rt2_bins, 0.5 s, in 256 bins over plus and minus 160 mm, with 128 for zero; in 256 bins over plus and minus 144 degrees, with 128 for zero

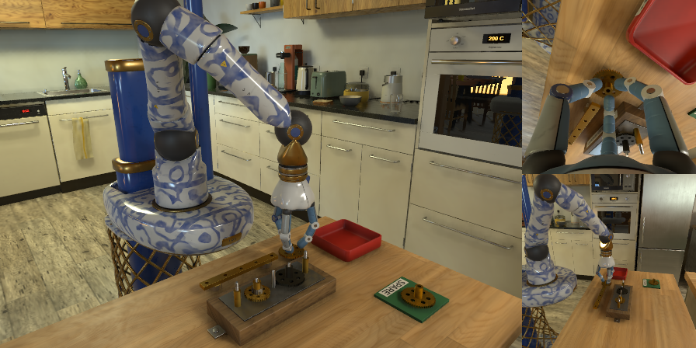R 405 73 883, 0 0 -100, 100 -5 0, 23, tips 0 -20 146, 16 9 147, -17 10 146. Base. Camera 932 -462 1288, -72 62 -31, 65 76 -2

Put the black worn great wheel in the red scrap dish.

0 133 123 162 128 128 128 183 128 126 128 129 129 128 127 129 128 128 128 128
